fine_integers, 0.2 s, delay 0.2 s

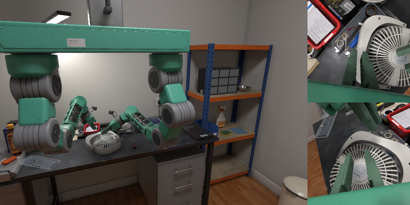R 439 13 113, 29 78 -56, 93 -36 0, 26. L 516 56 112, 31 -34 -89, -89 -44 -14, 10. Base. Camera -689 81 623, 90 -35 -27, -36 -93 0
43930,1272,11319,-19615,-13523,-10433,2585,51606,5609,11209,24729,-15869,6882,1000,0,0,0

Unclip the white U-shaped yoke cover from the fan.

43905,1680,11315,-19594,-13501,-10445,2585,51576,6023,11204,24749,-15888,6858,1000,-106,-1956,0
